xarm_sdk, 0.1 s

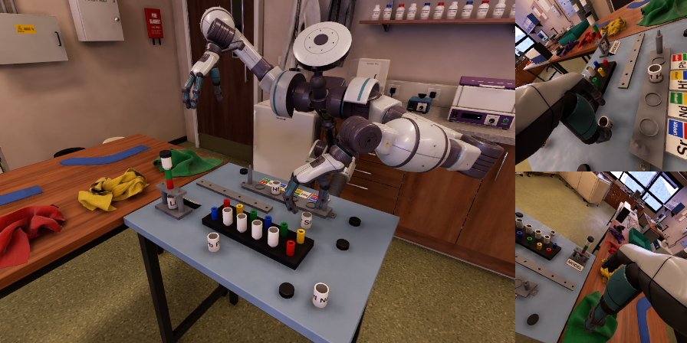R 658 -218 1151, 0 0 -100, 100 0 0, 119, tips 21 -14 152, 30 130 154, 6 130 155. L 740 258 923, 0 -1 -100, -70 71 0, 54, tips 21 -21 153, 34 -95 154, 9 -96 155. Camera 1387 544 1374, -73 -52 -45, -59 81 1
right.set_servo_cartesian([658.4, -217.6, 1151.3, 179.9, 0.0, 90.0])
right.set_gripper_position(850)
right.move_thumb(21.3, -13.5, 151.9)
right.move_index(30.0, 129.6, 153.6)
right.move_middle(5.7, 130.3, 154.5)
left.set_servo_cartesian([739.7, 258.1, 922.6, -179.8, -0.3, -135.3])
left.set_gripper_position(389)
left.move_thumb(21.4, -20.6, 153.4)
left.move_index(33.8, -95.3, 154.4)
left.move_middle(9.1, -95.6, 154.7)

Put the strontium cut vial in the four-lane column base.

right.set_servo_cartesian([658.3, -218.1, 1151.4, 180.0, 0.0, 90.0])
left.set_servo_cartesian([745.3, 266.3, 921.4, -179.8, 0.0, -135.2])
left.set_gripper_position(388)
left.move_thumb(21.5, -20.9, 153.4)
left.move_index(33.3, -95.5, 154.4)
left.move_middle(9.1, -95.1, 154.6)
